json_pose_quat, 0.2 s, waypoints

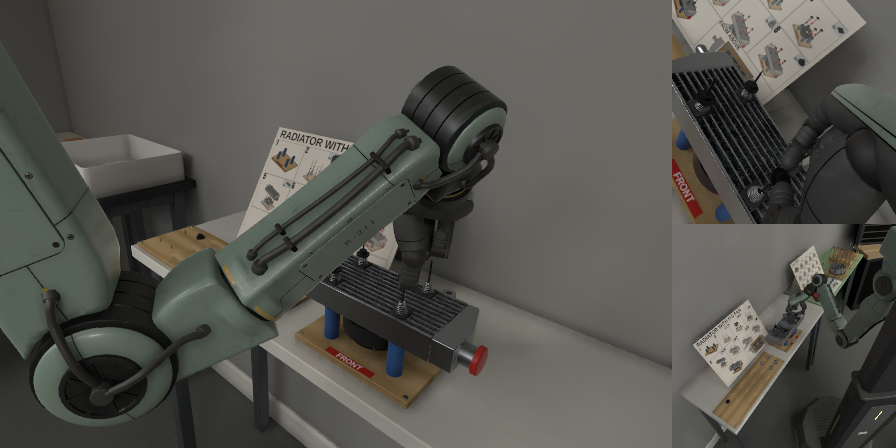R 459 270 160, -1 -1 -100, 16 99 -1, 6, tips 22 38 129, 24 71 131, 8 53 78, -13 50 69. Base. Camera 384 -228 445, -5 92 -39, 100 7 4
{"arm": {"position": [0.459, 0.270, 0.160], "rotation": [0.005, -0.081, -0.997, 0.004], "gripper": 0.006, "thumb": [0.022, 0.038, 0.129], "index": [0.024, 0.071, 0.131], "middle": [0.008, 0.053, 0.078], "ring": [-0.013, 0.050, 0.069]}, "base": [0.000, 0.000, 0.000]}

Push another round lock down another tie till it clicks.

{"arm": {"position": [0.458, 0.270, 0.155], "gripper": 0.000, "thumb": [0.023, 0.043, 0.127], "index": [0.025, 0.066, 0.128]}}
